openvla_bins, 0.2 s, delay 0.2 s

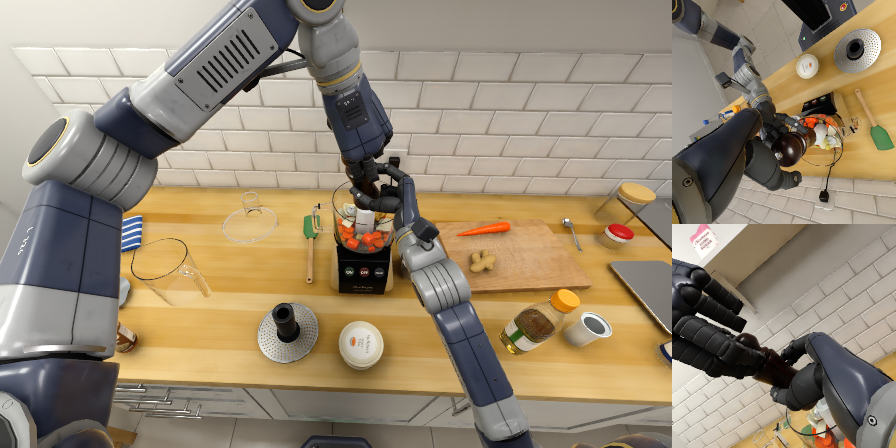R 53 -83 527, -79 -39 48, 56 -78 28, 35, tips 14 21 124, 23 71 125, 6 71 125, -10 43 56, -22 42 51. L 32 -121 463, 15 4 99, -39 -92 10, 63, tips 15 -8 124, 24 -86 125, 6 -86 125, -10 -41 65, -22 -39 59. Base. Head 2 46. Camera 656, 0 -69 -72

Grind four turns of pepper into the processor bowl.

128 128 128 128 128 128 54 128 128 128 128 128 128 128 128 128 128 128 128 128 128 128 128 128 129 104 87 54 168 128 128 128 128 128 128 128 128 128 128 128 128 128 128 128 128 128 128 128 128
